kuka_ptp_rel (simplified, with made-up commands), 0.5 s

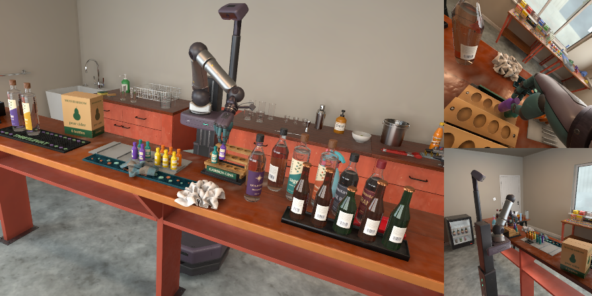R joints -17 37 42 92 -70 58 95, 507 344 179, 1 -1 -100, 99 -12 1, 10, tips 15 33 124, 24 57 126, 6 59 125, -10 42 57, -22 42 52. Torso joints 857. Base. Camera 1826 819 674, -88 -32 -35, -37 92 9

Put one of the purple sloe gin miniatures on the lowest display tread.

PTP_REL {A1 -0.32, A2 0.39, A3 -0.34, A4 0.01, A5 -0.11, A6 -0.17, A7 0.50}
GRIP(0.0)
